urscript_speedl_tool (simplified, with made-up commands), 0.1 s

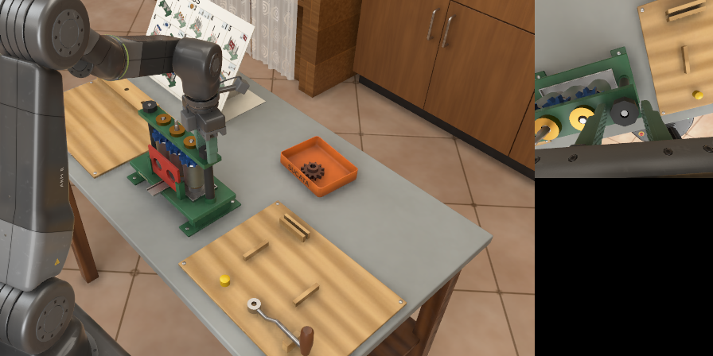R -122 798 943, 0 100 0, 51 0 -86, 44. Base. Camera 994, 1 68 73, 100 -1 0

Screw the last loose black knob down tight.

speedl(in_tool([0.000, 0.000, 0.000, 0.00, -0.01, -2.27]), a=5)
rq_move(152)
set_base([0.000, 0.000, 0.00])
